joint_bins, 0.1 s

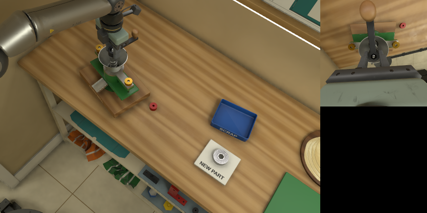R joints -11 53 -27 52 22 80 2, 715 -1 216, -1 0 -100, -20 -98 0, 30. Torso joints 579. Base. Camera 228 -472 1052, 44 23 -87, 60 -79 10

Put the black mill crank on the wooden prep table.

128 127 128 125 127 132 129 48 128 128 128 128
